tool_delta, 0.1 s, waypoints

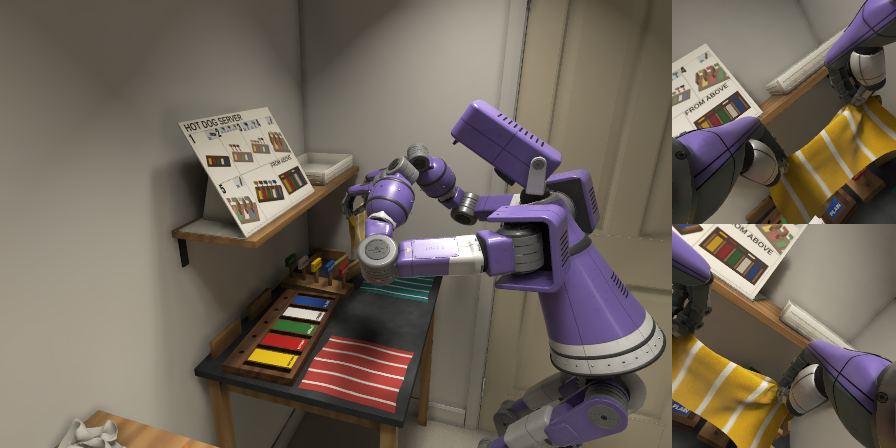R 109 425 1400, -26 96 12, -86 -28 42, 0, tips 18 49 120, 18 63 125, 4 56 126, -12 53 122. L 55 425 1245, -24 96 17, 79 29 -53, 0, tips 18 -57 117, 17 -66 126, 4 -58 123, -13 -59 121. Base. Camera 792, -1 34 94, 100 2 0

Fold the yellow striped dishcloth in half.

R510493520503500499500t502525485i502479491m501485492r500500500 L491507520496499497500t503481488i503525490m500505498r500499500 B500500500
